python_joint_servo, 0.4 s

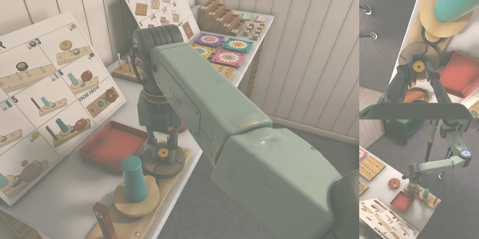R joints -29 103 88 90 77 92 26, 751 -163 63, 0 0 -100, 100 4 0, 25. Torso joints 571. Camera 693 228 485, 4 -76 -64, -100 -6 1
arm.servo_j([-0.502, 1.791, 1.536, 1.573, 1.350, 1.603, 0.457])
arm.gripper.move(0.025)
torso.move(0.571)

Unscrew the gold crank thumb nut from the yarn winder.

arm.servo_j([-0.502, 1.786, 1.531, 1.574, 1.356, 1.608, 0.545])
arm.gripper.move(0.015)
